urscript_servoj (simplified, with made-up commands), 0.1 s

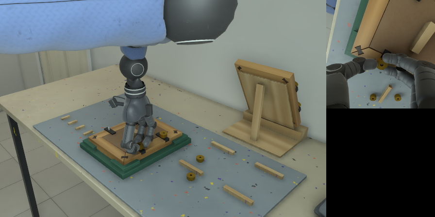R joints 95 45 -111 114 -73 -4 135, 675 -242 61, 1 0 -100, 92 39 1, 11, tips 0 -18 157, 15 13 159, -15 17 160. Torso joints 719. Base. Camera 154 -921 614, 61 66 -44, 73 -68 -1
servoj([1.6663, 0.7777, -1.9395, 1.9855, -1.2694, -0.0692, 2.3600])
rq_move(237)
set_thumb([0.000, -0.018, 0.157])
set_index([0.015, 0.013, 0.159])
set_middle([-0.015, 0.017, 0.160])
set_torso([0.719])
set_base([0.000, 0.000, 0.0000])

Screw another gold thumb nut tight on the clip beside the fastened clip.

servoj([1.6598, 0.7804, -1.9305, 1.9837, -1.2744, -0.0713, 2.4385])
rq_move(255)
set_thumb([0.000, -0.007, 0.152])
set_index([0.015, 0.006, 0.154])
set_middle([-0.015, 0.005, 0.154])
set_base([0.000, 0.000, 0.0002])
